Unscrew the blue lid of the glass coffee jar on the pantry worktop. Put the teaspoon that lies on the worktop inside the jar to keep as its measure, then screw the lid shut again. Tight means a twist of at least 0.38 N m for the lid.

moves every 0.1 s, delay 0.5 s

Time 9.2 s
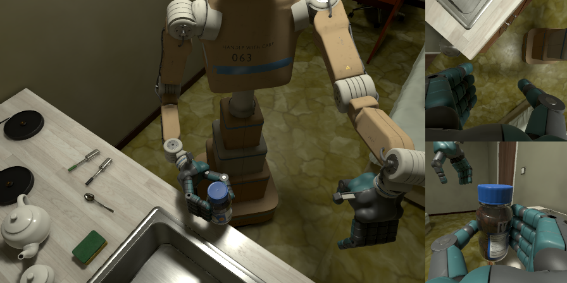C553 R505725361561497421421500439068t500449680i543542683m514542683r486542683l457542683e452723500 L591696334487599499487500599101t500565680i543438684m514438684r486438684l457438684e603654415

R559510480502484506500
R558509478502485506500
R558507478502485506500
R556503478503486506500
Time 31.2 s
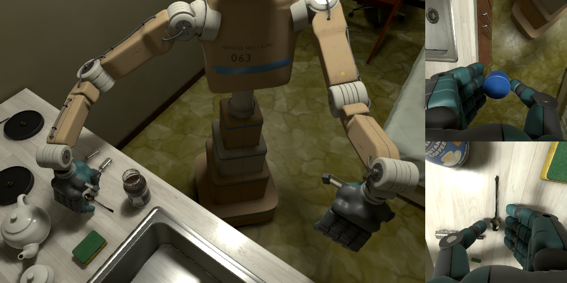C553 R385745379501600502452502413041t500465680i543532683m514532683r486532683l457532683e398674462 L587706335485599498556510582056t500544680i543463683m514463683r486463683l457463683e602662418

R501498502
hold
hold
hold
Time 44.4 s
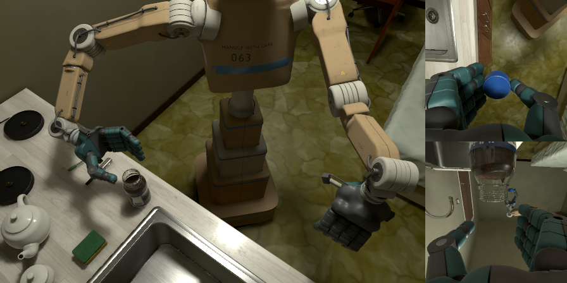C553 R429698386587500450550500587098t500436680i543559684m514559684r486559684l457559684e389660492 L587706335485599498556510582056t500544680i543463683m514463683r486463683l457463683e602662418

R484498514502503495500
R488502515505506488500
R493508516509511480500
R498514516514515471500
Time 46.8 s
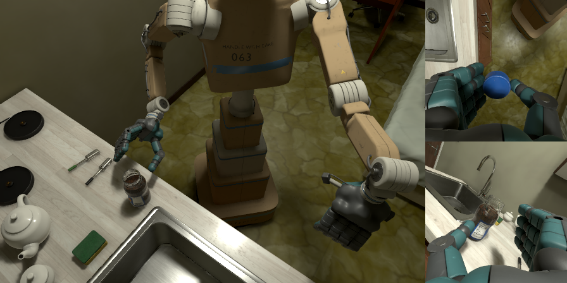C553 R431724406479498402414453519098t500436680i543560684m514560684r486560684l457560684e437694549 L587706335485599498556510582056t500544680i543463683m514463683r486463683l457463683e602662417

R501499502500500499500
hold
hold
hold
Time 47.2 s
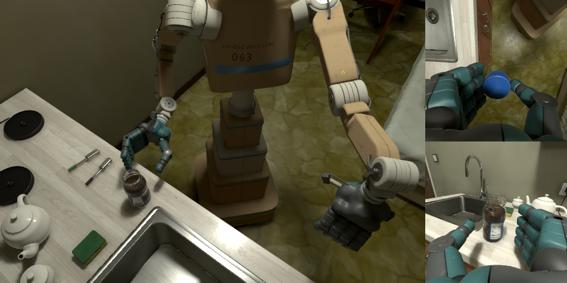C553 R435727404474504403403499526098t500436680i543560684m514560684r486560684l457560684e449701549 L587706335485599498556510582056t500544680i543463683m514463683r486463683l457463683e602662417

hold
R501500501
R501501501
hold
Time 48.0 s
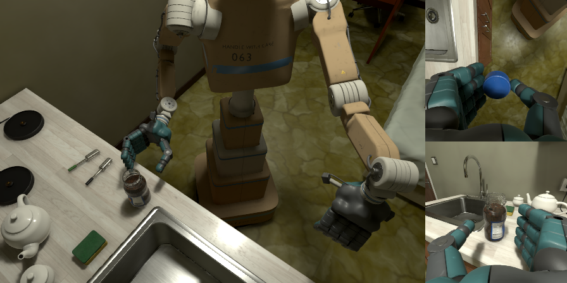C553 R436728404474505403403500526098t500436680i543560684m514560684r486560684l457560684e449701549 L587706335485599498556510582056t500544680i543463683m514463683r486463683l457463683e602662417

hold
hold
hold
R500499500
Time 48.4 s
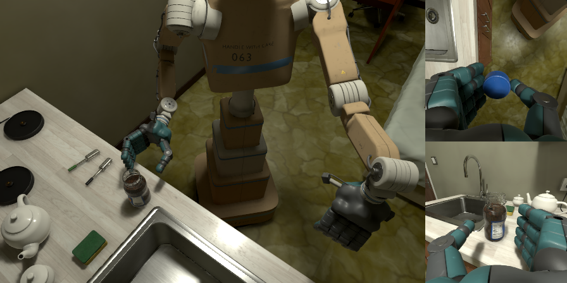C553 R436728404474505403403500526098t500436680i543560684m514560684r486560684l457560684e449701548 L587706335485599498556510582056t500544680i543463683m514463683r486463683l457463683e602662417

R497503491
R494508480t500507500i500498500m500498500r500498500l500498500
R492512468t500502500i500499500m500499500r500499500l500499500
R490513462t500504500
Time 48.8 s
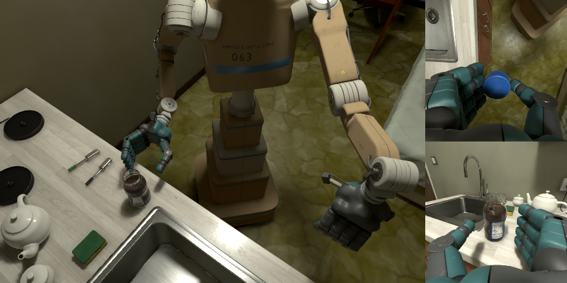C553 R436728404474505403403500526098t500436680i543560684m514560684r486560684l457560684e449701548 L587706335485599498556510582056t500544680i543463683m514463683r486463683l457463683e602662417

R491509468t500513500i500494500m500494500r500494500l500494500
R495504480t500502500i500500499m500500499r500500499l500500499
R498500492t500509500i500496500m500496500r500496500l500496500
Rt500496500i500501500m500501500r500501500l500501500
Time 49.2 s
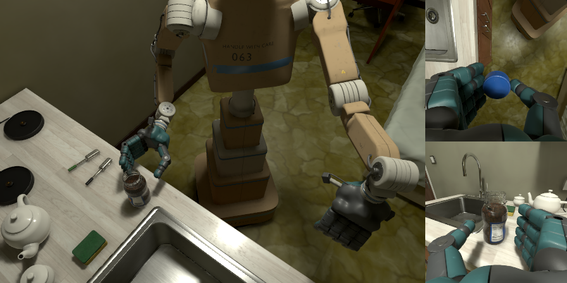C553 R434731397475504403403500525095t500438680i543559684m514559684r486559684l457559684e446703544 L587706336485599498556510582056t500544680i543463683m514463683r486463683l457463683e602662417

hold
Ri500501500m500501500r500501500l500501500
hold
Rt500499500
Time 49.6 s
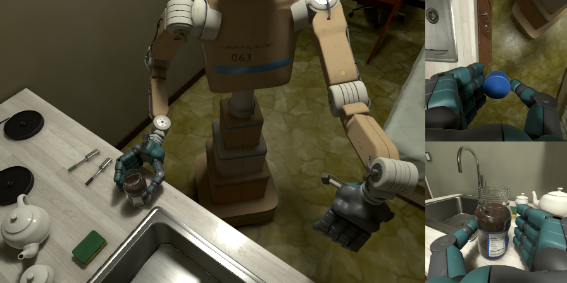C553 R430734384475504403403500525087t500444681i543556684m514556684r486556684l457556684e440709531 L586706335485599498556510582056t500544680i543463683m514463683r486463683l457463683e602662417

hold
hold
hold
hold
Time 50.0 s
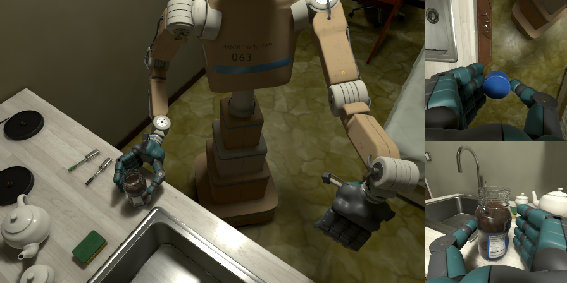C553 R430734385474505403403500526089t500441681i543556684m514556684r486556684l457556684e440709530 L587706335485599498556510582056t500544680i543463683m514463683r486463683l457463683e602662417

hold
Rt500502500i500498500m500498500r500498500l500498500
Rt500507500i500492500m500492500r500492500l500492500
Rt500512500i500488500m500488500r500488500l500488500
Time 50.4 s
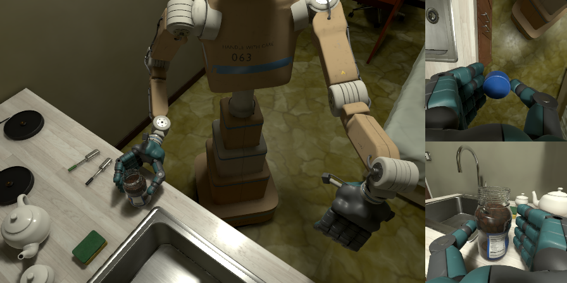C553 R430734384474505403403500526089t500441681i543556684m514556684r486556684l457556684e440709530 L587706335485599498556510582056t500544680i543463683m514463683r486463683l457463683e602662417

Rt500512500i500488500m500488500r500488500l500488500
Rt500499500i500489500m500489500r500489500l500489500
Rt500504500i500501500m500501500r500501500l500501500
Rt500514498i500499499m500499499r500499499l500499499
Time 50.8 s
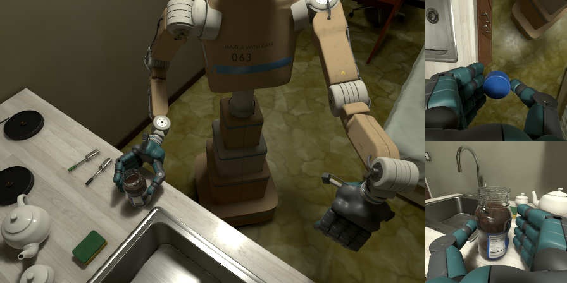C553 R430734385474505403403500526088t500441681i543556684m514556684r486556684l457556684e440709530 L587706335485599498556510582056t500544680i543463683m514463683r486463683l457463683e602662417

R501499502t500526496i500495499m500497499r500495499l500495499
R501499502499500500500t500525495m500493499
Rt500526494i500487498m500487498r500488498l500486498
Rt500526494r500487498l500487498
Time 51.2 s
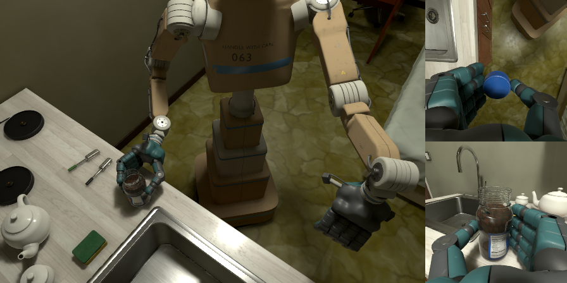C553 R430734384474505403403500526071t500446681i543544684m514544684r486544684l457544684e440709530 L587706335485599498556510582056t500544680i543463683m514463683r486463683l457463683e602662417

hold
hold
hold
hold
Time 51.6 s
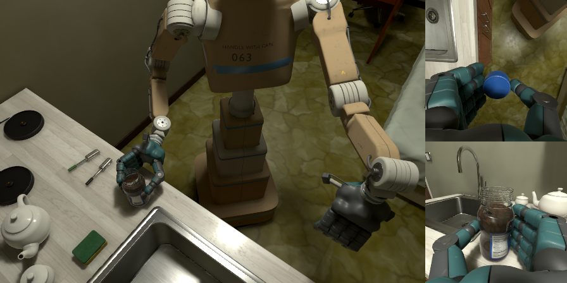C553 R430734385474504403403500526068t500452680i543546684m514546684r486546684l457546684e440709530 L587706335485599498556510582056t500544680i543463683m514463683r486463683l457463683e602662417

hold
hold
hold
hold
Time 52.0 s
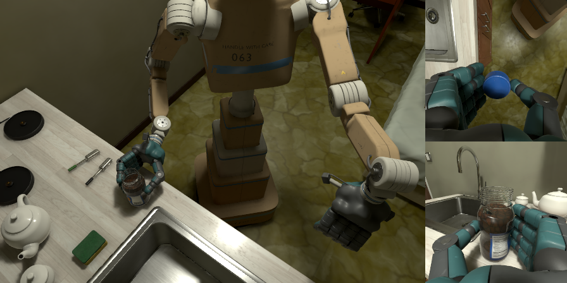C553 R430734385474504403403500526068t500452680i543546684m514546684r486546684l457546684e440709530 L587706335485599498556510582056t500544680i543463683m514463683r486463683l457463683e602662417

R500493501
R502488501
R510481500499497500500 L501498502
R520478499499493500500
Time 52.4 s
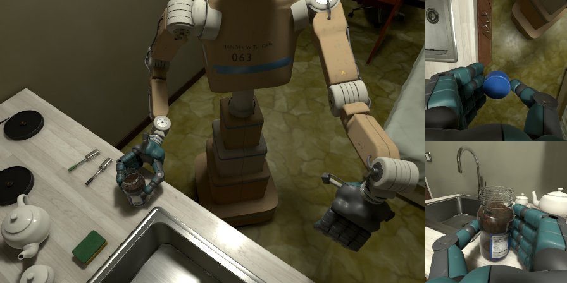C553 R430734385475504403403500526068t500452680i543546684m514546684r486546684l457546684e440709530 L587706335485599498556510582056t500544680i543463683m514463683r486463683l457463683e602662417

R535479497499488499500
R547484495499484499500
R555489494499481499500
R559493492499478498500
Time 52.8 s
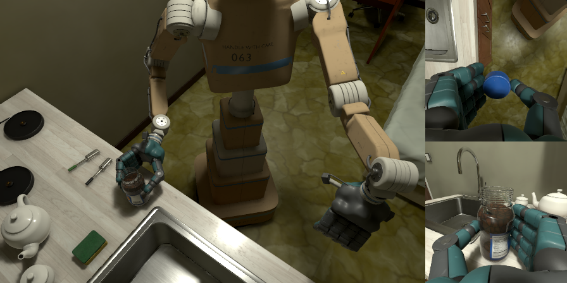C553 R430732384475504403403500525068t500452680i543546684m514546684r486546684l457546684e439709530 L586706335485599498556510582056t500544680i543463683m514463683r486463683l457463683e602662417

R560496490499477496500
R560498489500476495500
R559500488500475495500
R558503488501474496500
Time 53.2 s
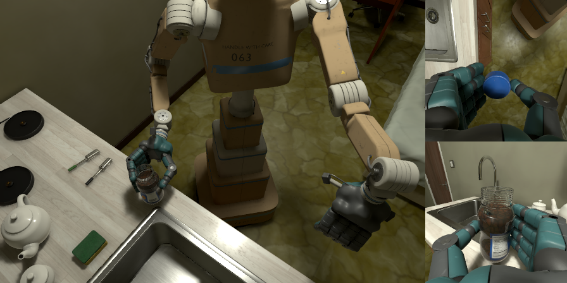C553 R447725382493504400400500507068t500452680i543546684m514546684r486546684l457546684e440709531 L587706335485599498556510582056t500544680i543463683m514463683r486463683l457463683e602662417

R559504488502474497500
R559505489502474498500
R559505492502476500500
R560506495501478502500
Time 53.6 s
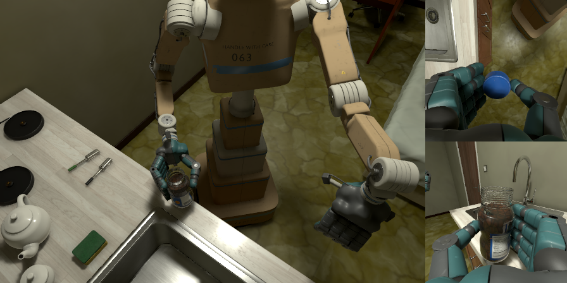C553 R473724377526502403404505474068t500452680i543546684m514546684r486546684l457546684e445714526 L587706335485599498556510582056t500544680i543463683m514463683r486463683l457463683e602662417

R561508497500480505500
R560511498499482506500
R560513497499484507500
R560514496498485507500
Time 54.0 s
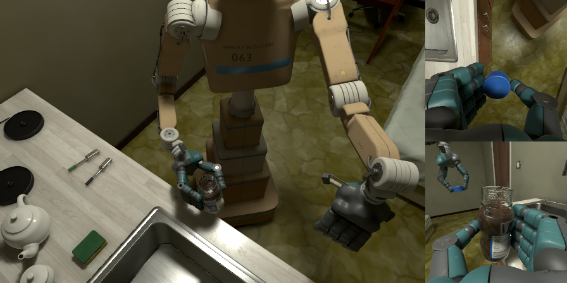C553 R498727372559502419419509441068t500452680i543546684m514546684r486546684l457546684e448720511 L587706335485599498556510582056t500544680i543463683m514463683r486463683l457463683e602662417

R560514494498486506500
R560515492499487505500
R560514489500487504500
R559514486501486503500
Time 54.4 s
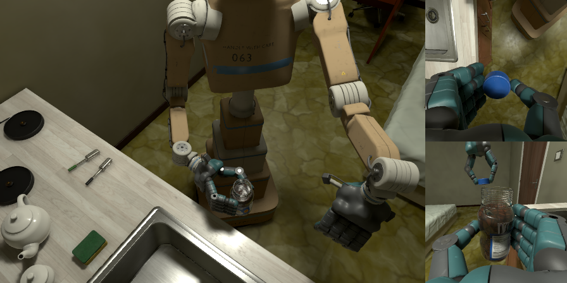C553 R524732370578506438438503422068t500452680i543546684m514546684r486546684l457546684e460725497 L587706335485599498556510582056t500544680i543463683m514463683r486463683l457463683e602662418

R555513484502486502500
R551511481503487502500
R543507479505489501500
R534503476506490501500
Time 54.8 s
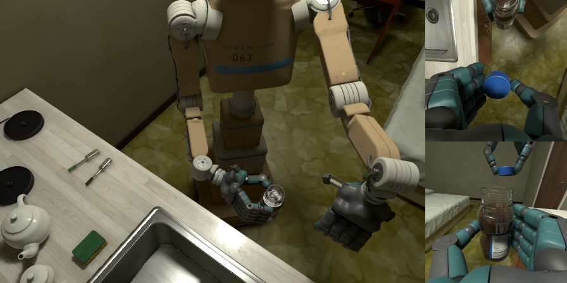C553 R550739366588511454454496411068t500452680i543546684m514546684r486546684l457546684e476727483 L587706335485599498556510582056t500544680i543463683m514463683r486463683l457463683e602662418

R523499473506493501500
R515493471506495501500
R508488471507498501500
R503482472507500501500
